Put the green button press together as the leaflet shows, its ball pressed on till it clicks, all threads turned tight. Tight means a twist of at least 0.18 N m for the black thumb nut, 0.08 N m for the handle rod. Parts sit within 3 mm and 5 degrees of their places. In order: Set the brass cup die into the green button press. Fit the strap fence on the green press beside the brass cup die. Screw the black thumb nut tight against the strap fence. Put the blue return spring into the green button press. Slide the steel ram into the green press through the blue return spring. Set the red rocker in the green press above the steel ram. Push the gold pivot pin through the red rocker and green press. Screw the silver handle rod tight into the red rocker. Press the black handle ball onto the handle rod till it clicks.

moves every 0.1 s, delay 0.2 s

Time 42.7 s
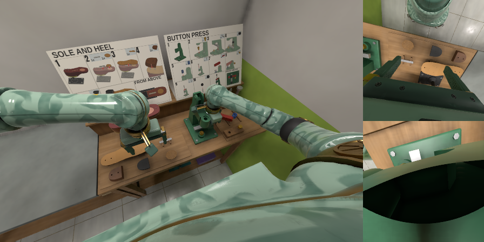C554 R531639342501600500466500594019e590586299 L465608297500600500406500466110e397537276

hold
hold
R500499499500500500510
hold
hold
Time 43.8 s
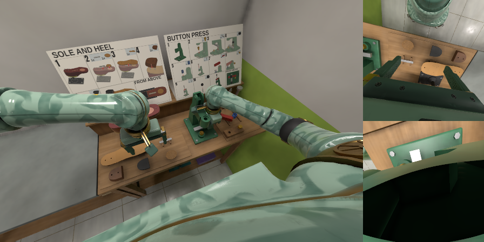C554 R531638342501600500466500594029e590585300 L465608296500600500406500466110e397537276

R498472499e517436533
R502474500e515430529
R503474500e509439521
R503466500500500501513e506444514
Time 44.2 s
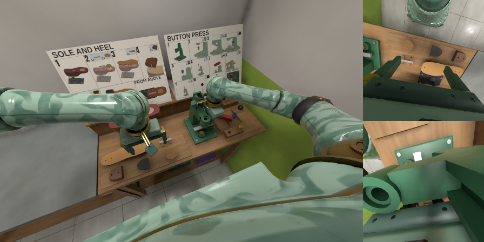C554 R531626342501600501465500594029e595564311 L465608296500600500406500466110e397537276

R503455501500500500500e504443510
R508460506501496498500e503453505
R521492519505487494500e503481500
R533525531508480490500
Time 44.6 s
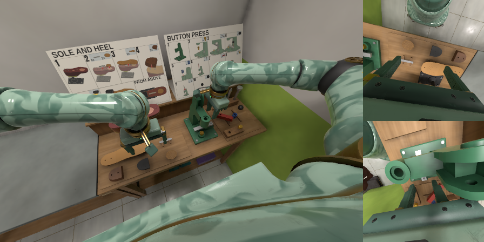C554 R533610343502600502463498593042e598541315 L465608296500600501406500466110e397537276

R538540536509477488500
R537541537510476488500
R534540538510476488500
R528537541510477489500
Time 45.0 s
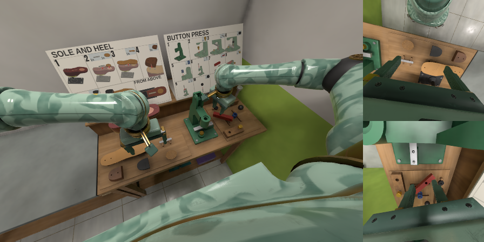C554 R547623357514598516437496577042e598546313 L465607296500600500406500466110e397537276

R516529547509479490500
R503520546508483492500
R495510538506488494500
R493504525504493497500
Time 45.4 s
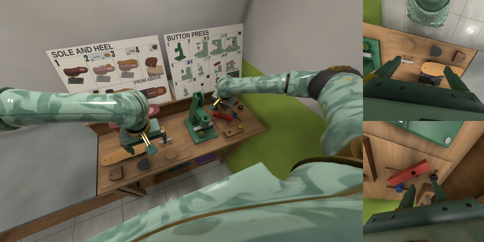C554 R555636375521592532417499555042e593553316 L465607296500600501406500466110e397537276

R495500512
R498500504502499500500
hold
hold
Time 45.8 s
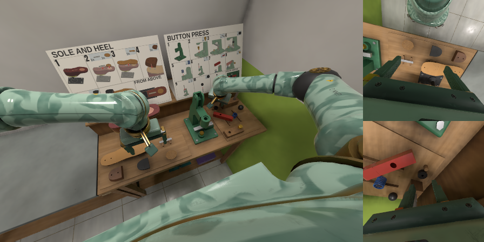C554 R553637382521591537413500550042e589554318 L465607296500600501406500466110e397537276

R499509499e495501502
R499517499
R499520500501499499500
R500518500
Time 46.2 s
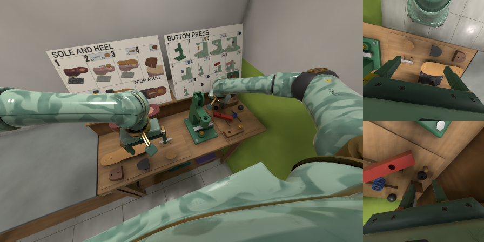C554 R553641382521590537413500550042e587556319 L465608297500600501406500466110e397537276

R500511500500500500500
hold
hold
R500499499500500500476
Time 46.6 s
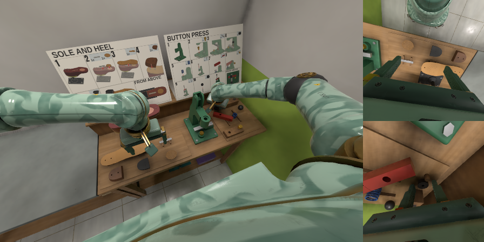C554 R552646382521590537413500550042e585558319 L465608296500600500406500466110e397537276

hold
hold
hold
hold
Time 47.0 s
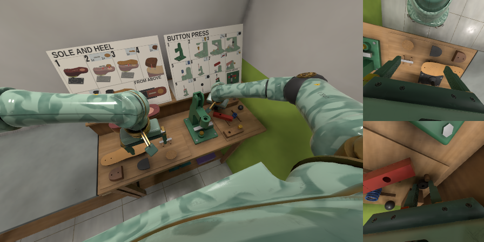C554 R552646382521590537413500550026e585558319 L465608296500600500406500466110e397537276

hold
R499487497500500500490
R497475493500498500500
R492470485500488500500
R489473477500477500500
R486481471500469500500
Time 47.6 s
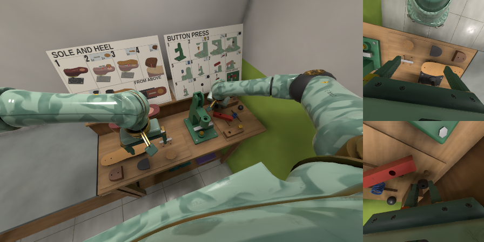C554 R551638379519590539410500544026e590554317 L465608296500600500406500466110e397537276

R485488468500464500500
R484492466499462500500
R484493465499461500500e522490484
R484493465499461500500e519490485
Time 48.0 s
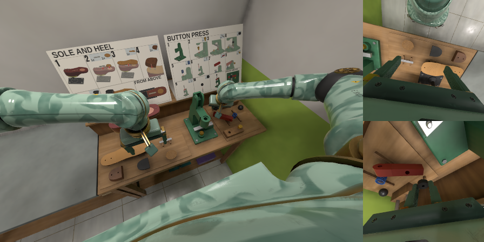C554 R545632366499590543400500497026e602550310 L465608296500600500406500466110e397537276

R484493465500461500500e517491485
R485494466500463500500
R487495468499466500500
R490499475499473500500
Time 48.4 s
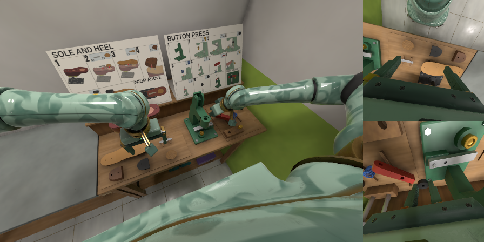C554 R538630352477590536416501445026e609547304 L465608297500600500406500466110e397537276

R493501484499481501500
R497502492500490501500
R499500497500496500500
hold
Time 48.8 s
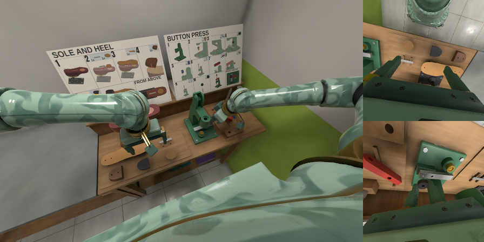C554 R535630345467590528435500424026e611546302 L465608297500600500406500466110e397537276

hold
R500500500
R500502499
R500504499500500499500
R500505499
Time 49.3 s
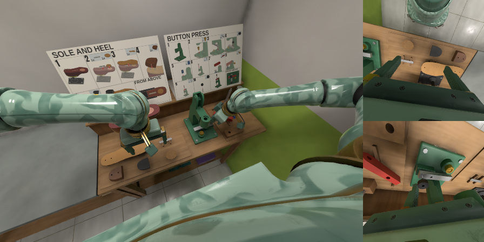C554 R535630345468591527436500423026e611546302 L465608297500600501406500466110e397537276

R500505500
R500505500
R501505500
R500505499
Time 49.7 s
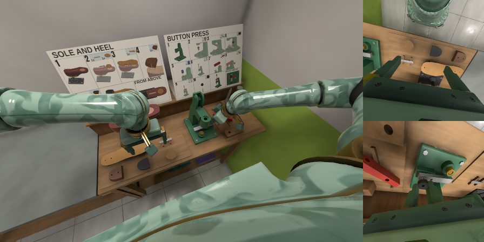C554 R535632345468591527436501423026e610547303 L465608297500600501406500466110e397537276

R500505499
hold
R500501500
R500499499
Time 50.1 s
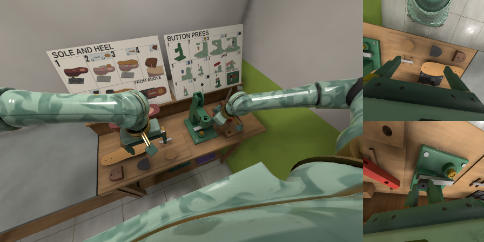C554 R535634345468591527436501423026e609548303 L465608297500600500406500466110e397537276

hold
hold
hold
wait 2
R499500499499483500510
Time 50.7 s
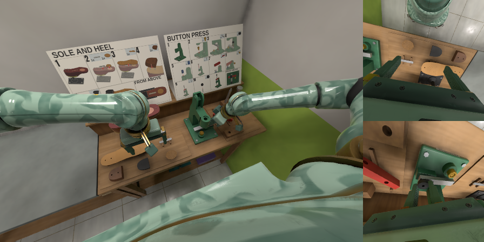C554 R535634345468591527436501423026e609548303 L465608296500600500406500466110e397537276

R499500498499465500509
R499499498500456500500
R500499499500455500500
R500499499500453500500
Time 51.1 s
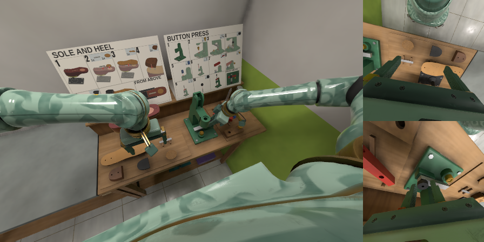C554 R535634344461591512470500405035e609547304 L465608297500600501406500466110e397537276

R500499497500449500500
R499499497500444501500
R500499497499441501500
R501499497499441500500e466506524
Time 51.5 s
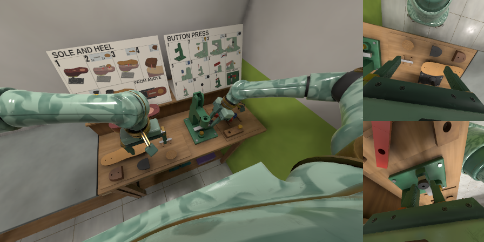C554 R535634344462591483541500409035e602549310 L465608297500600501406500466110e397537276

R501499498500444500500
R501499498500448500500
R502500498500460499500
R502500499500476499483
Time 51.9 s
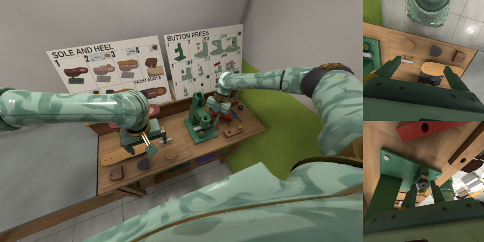C554 R535634343486591460594500467035e589552319 L465608297500600501406500466110e397537276

R500500500501507500500
R499500500501538500500e522494490
R498500501501556500500
R498500501500560500500
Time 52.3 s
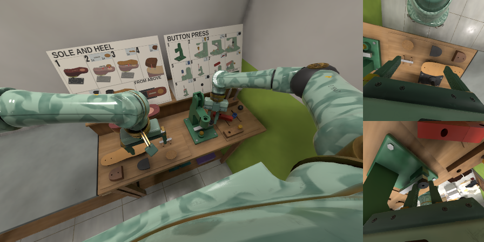C554 R535634343485591461593500463027e590551318 L465608297500600501406500466110e397537277

R498500502500560500500
R499500502499560500500
R500500503499556500500e522491482
R500500502499551500500
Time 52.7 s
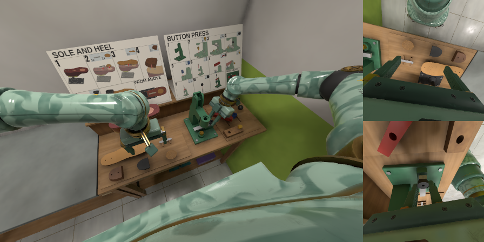C554 R535634344461591487533501406027e604549309 L465608297500600501406500466110e397537277

R501500502499547500500
R501500502499545501500
R501500501499541501500
R501500501499532501500
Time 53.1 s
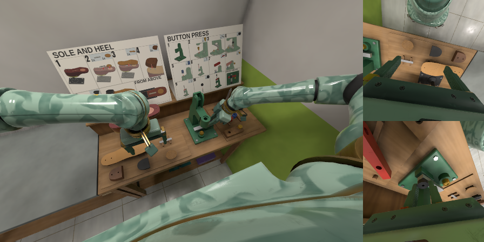C554 R535634345461591516464501407027e609547304 L465608297500600501406500466110e397537277

R501500501499520501510
R500500499499495500508
R500500498499471500500
R499499498499458500500
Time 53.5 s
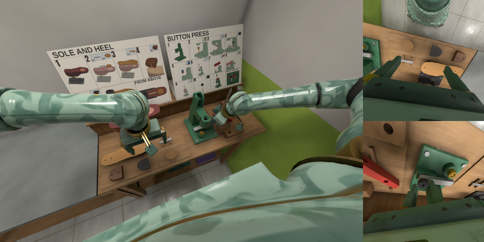C554 R535634345467591525442501419035e610548303 L465608297500600500406500466110e397537276

R499499498500455500500
R499499497500452500500
R499499497499448501500
R499499497499444501500
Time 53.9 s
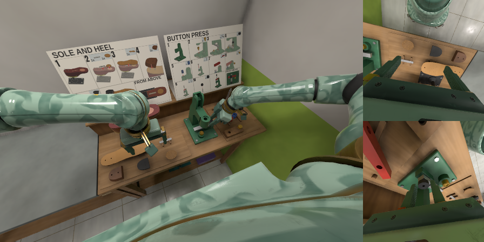C554 R535634344459591500500500400035e607547306 L465608297500600501406500466110e397537276

R500500497500441500500
R501500497500440500500
R501499497500443500500
R501499498500447500500
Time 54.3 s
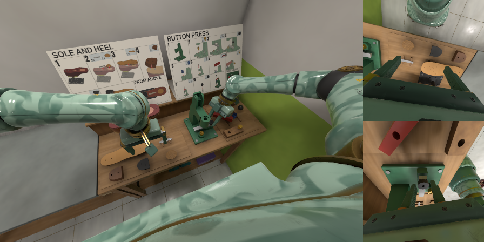C554 R535634343472591469574500432035e596551314 L465608297500600501406500466110e397537276

R502500499500459499500
R502500499500473499500e483500509
R501500499500486499500
hold
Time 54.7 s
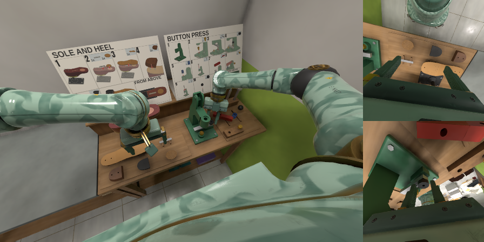C554 R536634343494591458599500486035e586553320 L465608297500600500406500466110e397537276

hold
hold
R499500500501524500483
R498500500501548500500
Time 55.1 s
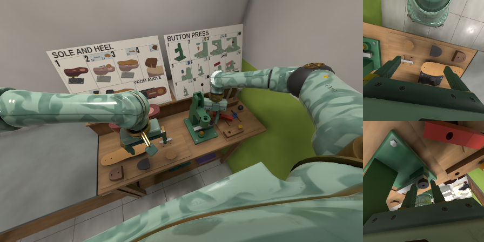C554 R536634343496591458600499490035e585553321 L465608297500600501406500466110e397537276

R498499501500559501500
R498499501500560501500e535491479
R498499502500560500500
R499499502500560500492
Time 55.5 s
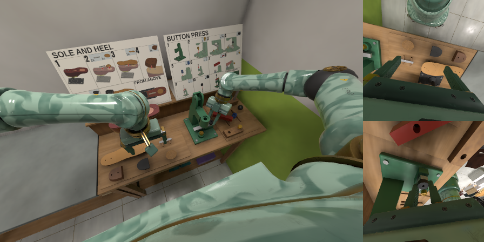C554 R535634343469591473566500425025e598551313 L465608297500600501406500466110e397537277

R500499502499556500500
R500499502499551501500
R501499502499548501500
R501499502499545501500
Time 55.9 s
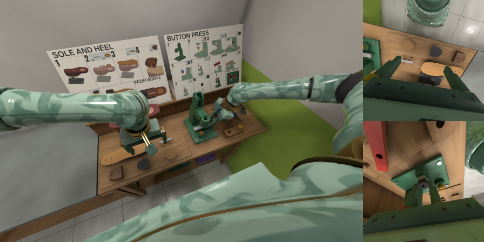C554 R535634344459591504492501400025e608547305 L465608297500600501406500466110e397537277

R501499502499539501500
R501499501500529501500
R500499501500513501510
R500499500499487500500
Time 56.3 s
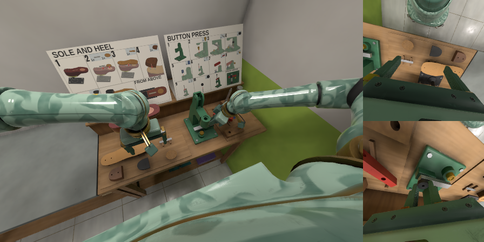C554 R535634345467591525441501420025e610548303 L465608296500600500406500466110e397537276

R500499498499466500500
R499500497499456500500
R499500498500454501500
R499499498500452501500
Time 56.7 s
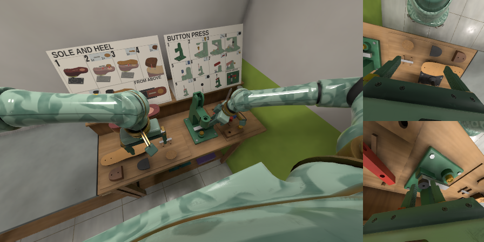C554 R535634344461591511472500404035e609547304 L465608296500600501406500466110e397537276

R499499497500447500500
R499499496500443500500
R500500497499441500500
R501500497499441500500
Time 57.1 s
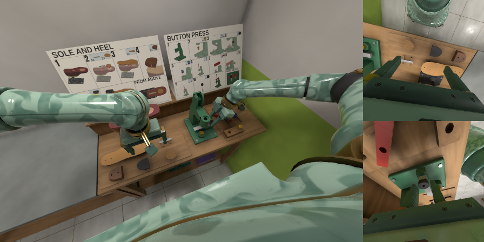C554 R535634344463591482545500410035e602550310 L465608296500600501406500466110e397537276

R501499498500444500500
R502499498500449500500e468504518
R502500499500463499500
R501500499500481499483
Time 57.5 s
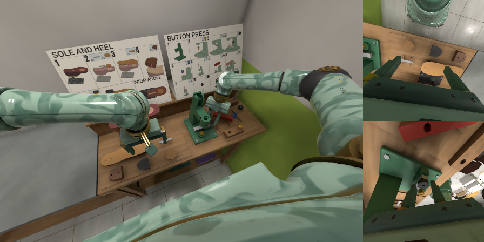C554 R536634343487591460595500469035e589553318 L465608296500600501406500466110e397537276

R500500499501513499500
R498500500501542500500
R498500501500557500500
R498500502500560500500e535492478
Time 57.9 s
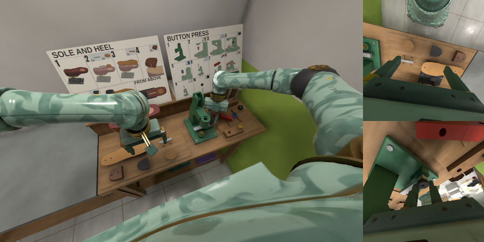C554 R535634343483591462592500460027e591553317 L465608297500600500406500466110e397537276

R499500502500561500500
R500500503500560500500
R500500503499556500500
R501500503499552500500e515492487
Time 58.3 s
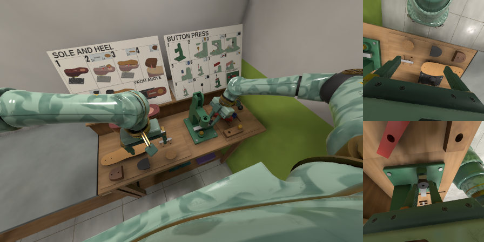C554 R535634344460591489529501404027e605550308 L465608297500600501406500466110e397537277

R501500503499549500500
R501500502499546500500
R501500502499540501500
R501499501499529501500
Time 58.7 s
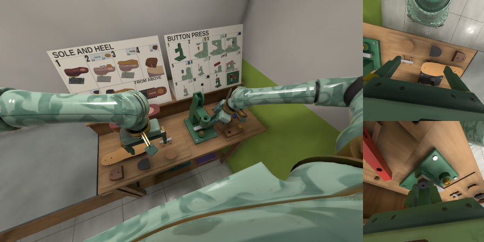C554 R535634345463591518459501409027e610548303 L465608297500600501406500466110e397537277

R501499501499511501510
R500500500499485500508
R500500498499465500500
R499499497500456501500
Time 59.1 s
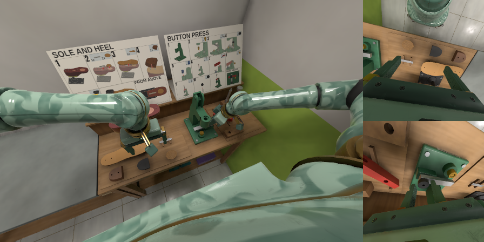C554 R535634345466591523445500416035e610548303 L465608297500600501406500466110e397537276

R499499497500453501500
R499499497500451500500
R499500497499447500500
R499500497499443500500
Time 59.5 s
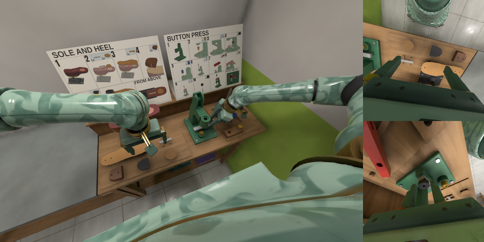C554 R535634344459591497508500400035e607548306 L465608297500600501406500466110e397537276

R500499497500440500500
R501499497500441500500
R502499497500444500500
R502500498500450500500
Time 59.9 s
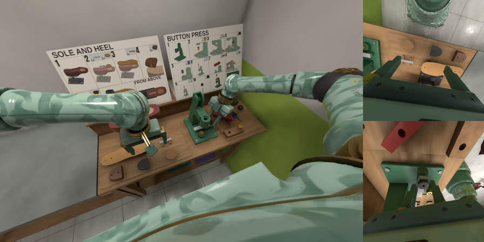C554 R535634343474591467579500439035e595552315 L465608296500600501406500466110e397537276

R502500499500464499500
R501500499500479499500
hold
hold
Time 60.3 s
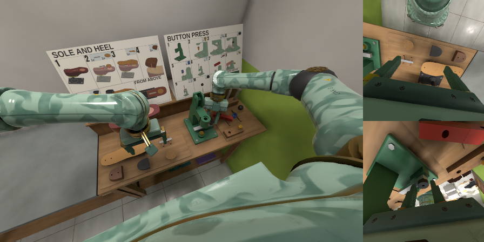C554 R536634343495591458599500488035e586555319 L465608296500600500406500466110e397537276

R500500500500504500483
R499500500500523500500
R498500500501545500500e526493487
R498500501501557500500
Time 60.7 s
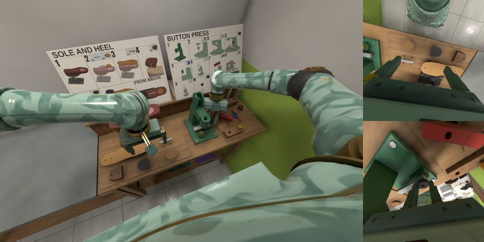C554 R536634343491591459597500477027e588554319 L465608297500600501406500466110e397537276

R498500502500560500500
R499500502499560500500
R500500503499559500500
R500500503499556500500
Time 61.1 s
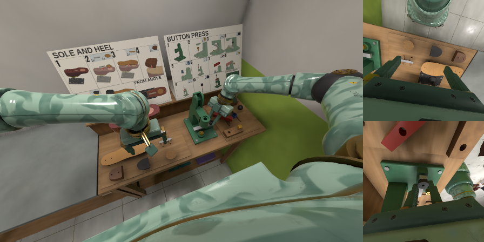C554 R535634344463591481549501413027e602552310 L465608297500600501406500466110e397537277

R501500503499553500500
R501500502499549500500e510494491
R501500502499546500500
R502500502499540501500
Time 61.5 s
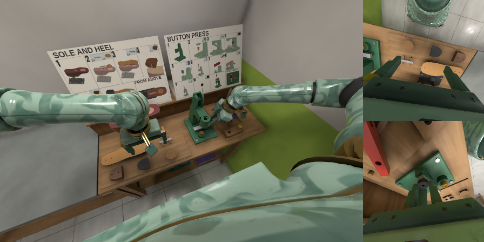C554 R535634345460591512475501403027e609549303 L465608297500600501406500466110e397537277

R501500501500528501500
R501500501499511500510
R500500500499485500508
R499500498499465500500
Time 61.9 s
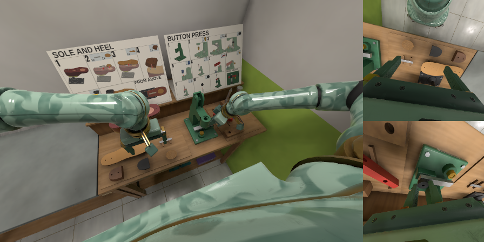C554 R535634345467591526439501421037e610549302 L465608297500600501406500466110e397537277

R499499498500456500500
R499499497500453500500
R499499497500451501500
R499500497499447501500
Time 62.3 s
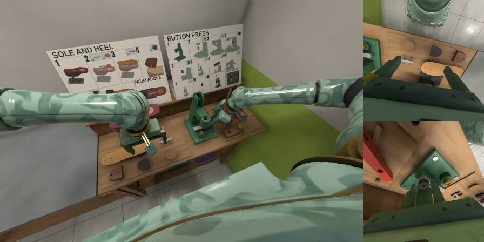C554 R535634344459591504490500401035e608548304 L465608297500600501406500466110e397537276

R500500497499443500500e473506523
R500499497500440500500
R501498497500441500500
R502499497500444500500
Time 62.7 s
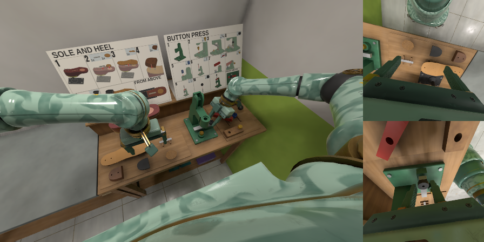C554 R535634343468591473564500423035e598551312 L465608296500600501406500466110e397537276

R502500499500450500500
R502500499500464499500e477501512
R500500499500485499483
R499500499501517499500
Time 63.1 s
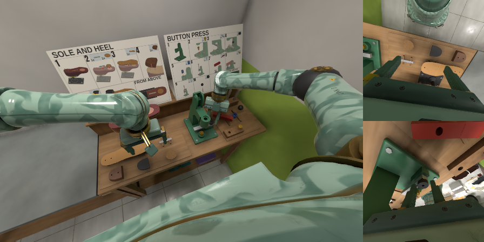C554 R536634343492591458598500482035e587554319 L465608296500600501406500466110e397537276

R498501500501544500500
R498501501500558500500
R498501501500560500492e535492478
R499501502500560500500
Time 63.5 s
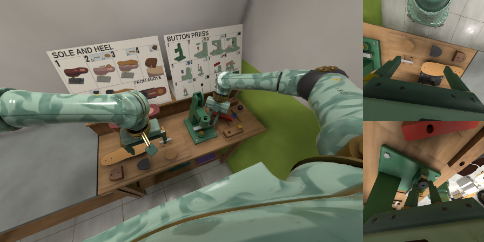C554 R535634343475591467580500439025e595553315 L465608297500600501406500466110e397537277

R499501502499559500500
R500501503499557500500
R500501503499553500500
R501501503499548500500
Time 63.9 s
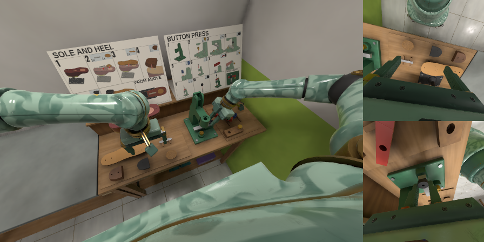C554 R535634344459591497508501400025e607549306 L465608297500600501406500466110e397537277

R501501502500546501500
R501500502500540501500
R501500502500528501500
R500500501499508501510
